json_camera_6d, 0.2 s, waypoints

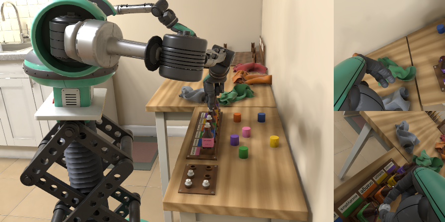R 152 -22 1156, 6 93 36, -9 -35 93, 2, tips 15 34 124, 16 57 126, 7 44 65, -10 42 57, -21 41 52. L 88 -244 1398, 6 94 34, -99 9 -7, 43, tips 15 -18 125, 24 -76 126, 7 -76 125, -10 -40 66, -21 -39 60. Camera 524, -7 -93 -35
{"right": {"position": [0.152, -0.022, 1.156], "rotation": [-0.994, 0.086, -0.068, -0.094, -0.354, 0.930], "gripper": 0.002, "thumb": [0.015, 0.034, 0.124], "index": [0.016, 0.057, 0.126], "middle": [0.007, 0.044, 0.065], "ring": [-0.010, 0.042, 0.057], "little": [-0.021, 0.041, 0.052]}, "left": {"position": [0.088, -0.244, 1.398], "rotation": [0.100, 0.337, -0.936, -0.993, 0.092, -0.073], "gripper": 0.043, "thumb": [0.015, -0.018, 0.125], "index": [0.024, -0.076, 0.126], "middle": [0.007, -0.076, 0.125], "ring": [-0.010, -0.040, 0.066], "little": [-0.021, -0.039, 0.060]}}

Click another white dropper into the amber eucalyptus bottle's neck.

{"right": {"position": [0.152, -0.015, 1.159], "rotation": [-0.994, 0.086, -0.068, -0.094, -0.354, 0.930], "gripper": 0.000, "thumb": [0.016, 0.041, 0.122], "index": [0.017, 0.050, 0.124], "middle": [0.007, 0.044, 0.065], "ring": [-0.011, 0.043, 0.057], "little": [-0.021, 0.041, 0.052]}, "left": {"position": [0.088, -0.244, 1.398], "rotation": [0.100, 0.337, -0.936, -0.993, 0.092, -0.073], "gripper": 0.043, "thumb": [0.015, -0.018, 0.125], "index": [0.024, -0.077, 0.126], "middle": [0.007, -0.077, 0.125], "ring": [-0.010, -0.040, 0.066], "little": [-0.021, -0.039, 0.059]}}
